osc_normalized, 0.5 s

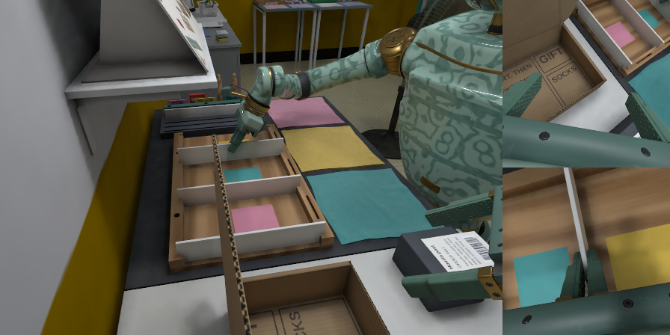R 614 -306 69, 49 -13 -86, -26 -97 0, 5. L 601 273 242, 35 -61 -71, -87 -50 1, 110. Base. Camera 885 407 522, -35 -75 -57, -91 42 -1

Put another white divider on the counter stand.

[0.003, 0.001, -0.058, 0.000, 0.000, 0.000, 0.99, 0.000, 0.000, 0.000, 0.000, 0.000, 0.000, -1.00, 0.000, 0.000, 0.000]
